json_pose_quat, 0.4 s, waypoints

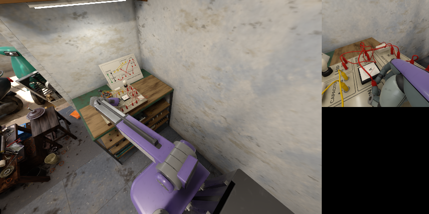R 829 -59 931, 61 -41 -68, -64 -76 -12, 0, tips 17 37 104, 19 57 104, 7 33 70, -8 29 64, -17 31 56. Base. Head -42 50. Camera 14 120 1673, 48 -43 -76, -67 -74 0
{"arm": {"position": [0.829, -0.059, 0.931], "rotation": [0.086, 0.853, -0.336, 0.391], "gripper": 0.000, "thumb": [0.017, 0.037, 0.104], "index": [0.019, 0.057, 0.104], "middle": [0.007, 0.033, 0.070], "ring": [-0.008, 0.029, 0.064], "little": [-0.017, 0.031, 0.056]}, "base": [0.000, 0.000, 0.000], "head": [-0.734, 0.866]}

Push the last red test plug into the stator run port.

{"arm": {"position": [0.829, -0.058, 0.929], "thumb": [0.019, 0.045, 0.100], "index": [0.020, 0.051, 0.100], "middle": [0.007, 0.032, 0.070], "ring": [-0.009, 0.028, 0.062], "little": [-0.016, 0.031, 0.057]}}
